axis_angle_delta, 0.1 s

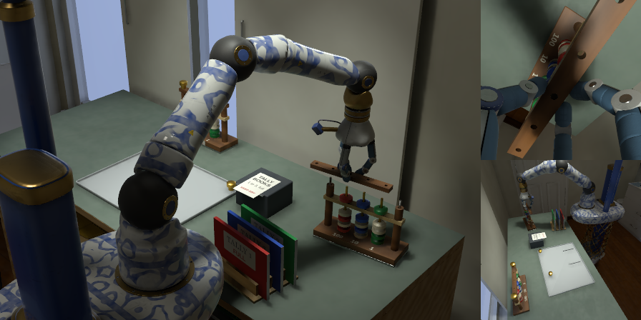R 620 -79 205, -1 1 -100, 99 13 0, 22, tips 0 -24 147, 14 10 145, -11 10 145. Base. Camera -580 -876 1029, 62 61 -49, 70 -72 -1

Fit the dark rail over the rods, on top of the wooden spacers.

position: 1.6 -2.8 -1.2; rotation: -0.24 -0.97 -0.05 0.5; gripper: 0.7; thumb: 0.0 0.6 -0.3; index: -0.2 -0.3 -0.1; middle: 0.2 -0.5 -0.2
base: 0.0 0.0 0.0
